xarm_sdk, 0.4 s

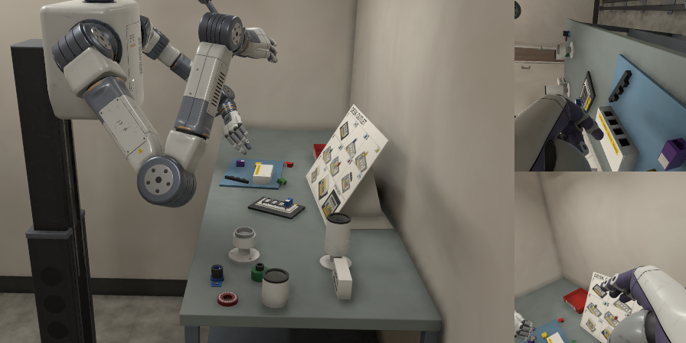R 406 -67 492, -20 75 -63, 84 46 28, 96, tips 15 -12 123, 21 106 124, 4 106 125, -13 107 122, -28 104 102. L 399 485 86, 65 -16 -74, 24 97 0, 29, tips 15 -17 125, 15 -77 126, 6 -44 74, -10 -40 66, -22 -39 60. Base. Camera 447 -1429 700, 0 94 -34, 100 1 2
right.set_servo_cartesian([406.2, -67.1, 492.3, 155.6, -46.5, 137.0])
right.set_gripper_position(850)
right.move_thumb(14.9, -12.0, 123.1)
right.move_index(21.1, 105.6, 124.2)
right.move_middle(3.9, 106.3, 125.3)
right.move_ring(-12.6, 106.7, 121.6)
right.move_little(-28.1, 104.4, 102.2)
left.set_servo_cartesian([398.9, 485.2, 86.3, 179.9, 42.1, 166.1])
left.set_gripper_position(253)
left.move_thumb(15.1, -16.9, 124.7)
left.move_index(15.2, -77.0, 125.6)
left.move_middle(6.4, -43.8, 74.2)
left.move_ring(-10.1, -39.8, 66.1)
left.move_little(-21.6, -38.7, 59.5)
base.move(0.0, 0.0, 0.0)

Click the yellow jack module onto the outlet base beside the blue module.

right.set_servo_cartesian([405.4, -66.8, 492.7, 155.6, -46.4, 137.0])
left.set_servo_cartesian([404.1, 515.2, 67.9, 179.8, 44.8, 173.2])
left.set_gripper_position(254)
left.move_thumb(15.1, -17.0, 124.7)
left.move_middle(6.4, -43.8, 74.3)
left.move_ring(-10.2, -40.0, 65.5)
left.move_little(-21.3, -38.6, 59.5)
